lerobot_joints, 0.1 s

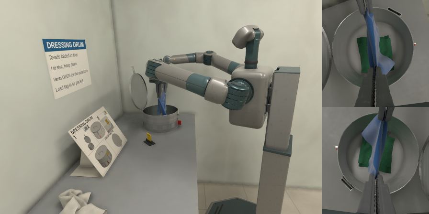R joints 109 32 -110 67 -60 80 -76, 744 -229 277, 1 23 -97, 96 27 7, 4. L joints 105 5 -99 70 -75 75 -11, 705 -90 277, 13 -19 -97, -96 -28 -7, 4. Torso joints 710. Base. Camera -131 1144 667, 53 -79 -31, -84 -54 -4
{"right_j1.pos": 108.9, "right_j2.pos": 31.6, "right_j3.pos": -110.3, "right_j4.pos": 66.8, "right_j5.pos": -60.3, "right_j6.pos": 79.9, "right_j7.pos": -75.6, "right_grip.pos": 3, "left_j1.pos": 105.3, "left_j2.pos": 5.5, "left_j3.pos": -99.2, "left_j4.pos": 70.3, "left_j5.pos": -75.1, "left_j6.pos": 74.6, "left_j7.pos": -10.9, "left_grip.pos": 3, "t1.pos": 709.7, "forward.pos": 0.0, "left.pos": 0.0, "turn_left.pos": 0.0}

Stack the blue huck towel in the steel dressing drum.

{"right_j1.pos": 107.3, "right_j2.pos": 36.7, "right_j3.pos": -112.3, "right_j4.pos": 77.7, "right_j5.pos": -62.4, "right_j6.pos": 75.8, "right_j7.pos": -71.2, "right_grip.pos": 4, "left_j1.pos": 102.4, "left_j2.pos": 6.9, "left_j3.pos": -100.7, "left_j4.pos": 79.0, "left_j5.pos": -77.0, "left_j6.pos": 70.4, "left_j7.pos": -3.8, "left_grip.pos": 5, "t1.pos": 709.6, "forward.pos": 0.0, "left.pos": 0.0, "turn_left.pos": 0.0}
